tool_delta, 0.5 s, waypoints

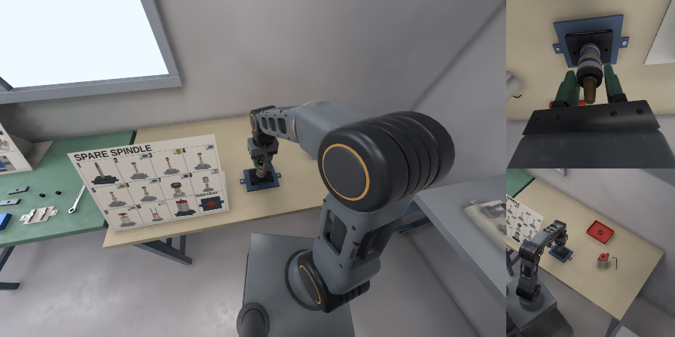R 33 502 401, 0 100 0, -96 0 -28, 42. Base. Head 5 54. Camera 633, 0 81 58, 100 0 0

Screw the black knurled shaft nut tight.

R500500499500500372500 B500500500
